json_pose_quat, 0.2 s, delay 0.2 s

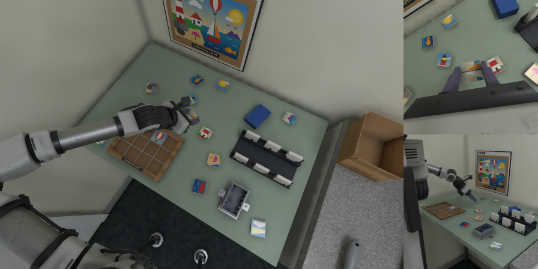R 720 48 925, 55 -35 -76, -53 -85 0, 47. Base. Camera 428 -94 1561, 34 12 -93, 31 -95 -1
{"arm": {"position": [0.720, 0.048, 0.925], "rotation": [0.096, 0.901, -0.258, 0.335], "gripper": 0.047}, "base": [0.000, 0.000, 0.000]}

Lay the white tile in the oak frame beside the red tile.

{"arm": {"position": [0.683, 0.079, 0.925], "rotation": [0.151, 0.848, -0.400, 0.313], "gripper": 0.036}}
